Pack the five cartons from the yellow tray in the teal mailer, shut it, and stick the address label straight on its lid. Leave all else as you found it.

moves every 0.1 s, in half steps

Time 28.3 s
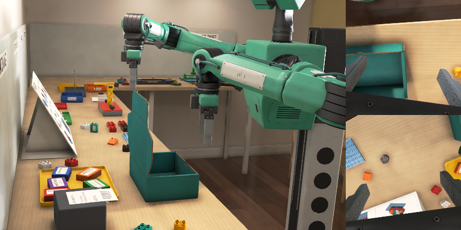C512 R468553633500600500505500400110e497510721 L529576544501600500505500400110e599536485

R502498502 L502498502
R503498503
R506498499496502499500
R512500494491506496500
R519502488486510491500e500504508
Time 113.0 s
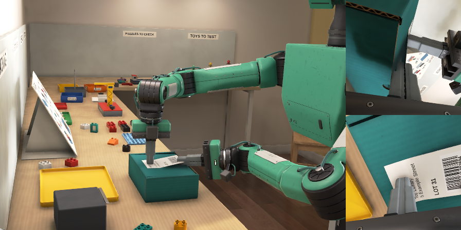C512 R489601562500600500599500516000e513552652 L511599565403515521484402494000e591579465

L502500502500500500509
hold
hold
L504502501500502500511
L516496500
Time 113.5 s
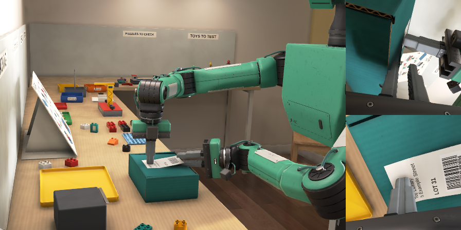C512 R489601562500600500599500517000e513552652 L511598565403514522485401494015e591579465

R502504500 L533496497498498498500
R509490504 L560492499497488497500
R521478509 L577490503497478497500e499532522
R540480515 L569486513496474499500e484540542
R551496518 L549490517494474499500
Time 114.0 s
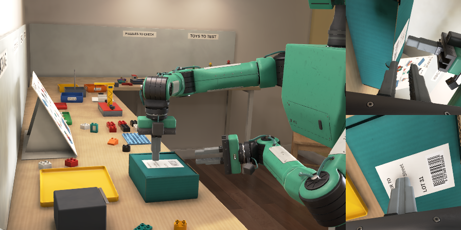C512 R494598564500600500599500517000e513551654 L526596566402516507483402495018e591584468

R538516515 L528496512496482499500
R519522506
R506514499
R504502499
R512488503500500500500
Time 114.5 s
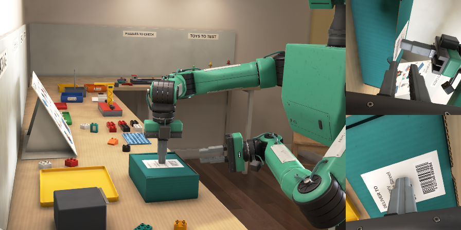C512 R498601565500600500599500516000e513553657 L528595567401517501483402495018e590588473

R521476507
R538482513
R549498517
R540516513
R519522506
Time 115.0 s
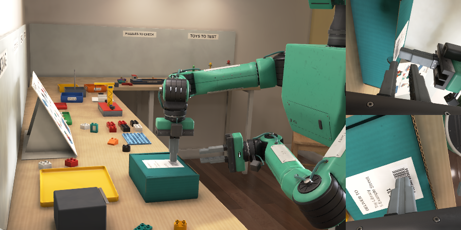C512 R507601568500600500599500516000e514554660 L528595567401517501483402495018e590588473

R506516501
hold
hold
R502486500
R499468504498500500522e497482505 L502496500500500500516
R485446521490498498500e498476534 L507488504500496498500
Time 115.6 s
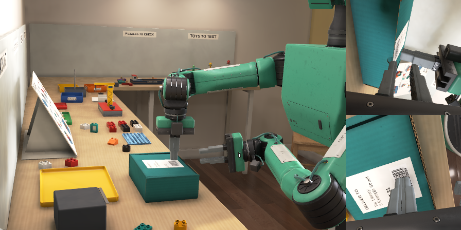C512 R506598568500600499599500517010e514553661 L528595566401517501483402495032e590588473

R471438545482498496540e503480566 L513478507498490498533
R456444568473496494537e514494600 L514472511498486498500
R447454582467494493540e525502616 L514468511498486498517
R446462584467494493530 L514470511499488496500
R453468573469494493522 L513474507499488496500
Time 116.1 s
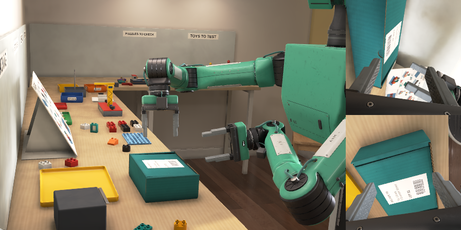C512 R494585587507596473598499521097e518551686 L531588569403520490480402494070e584591481

R463474555477496495500 L509484504
R475482537484498496500
R488488516 L503498497
R499496504498500500500
hold
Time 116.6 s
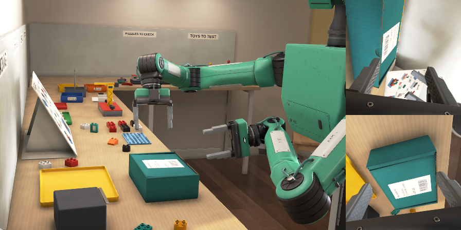C512 R489582594509593463597499523100e523552696 L532587569403521488480402494070e583591484

hold
hold
R502498498
hold
R503498497
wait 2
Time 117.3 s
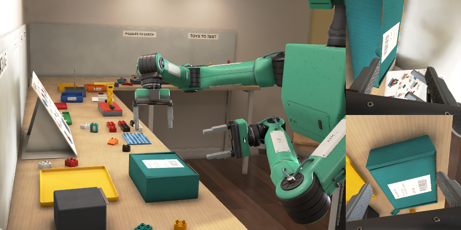C512 R489582594509593463597499523100e523553696 L532587569403521488480402494070e583591484

hold
hold
hold
hold
hold
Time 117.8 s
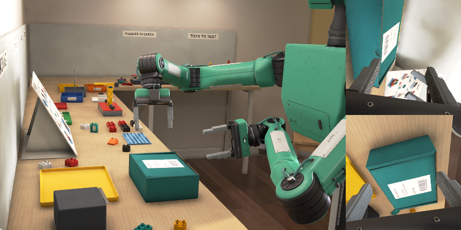C512 R489582594509593463597499523100e523553696 L532587569403521488480402494070e583591484

hold
hold
hold
hold
hold
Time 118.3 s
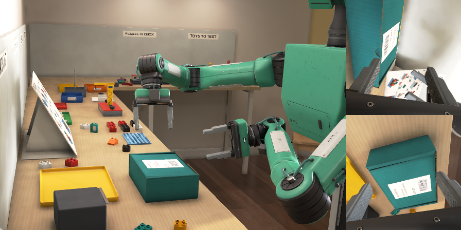C512 R489582594509593463597499523100e523553696 L532587569403521488480402494070e583591484

done
